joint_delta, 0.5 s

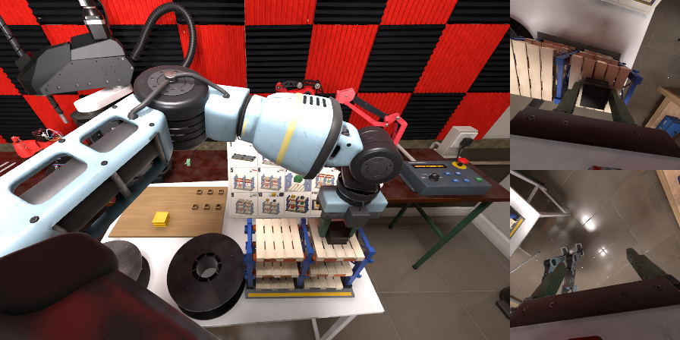R joints 111 87 -66 127 -77 107 -138, 338 -409 313, 0 -1 -100, 0 -100 1, 110. L joints 126 9 -105 87 102 -78 103, 490 -6 205, 0 1 -100, 47 -88 -1, 52. Torso joints 430. Base. Head 27 40. Camera 177 39 600, 68 35 -64, 45 -89 0

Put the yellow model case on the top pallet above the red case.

R497499498501498498501500 L531522513516527478492504 T502 B500500500
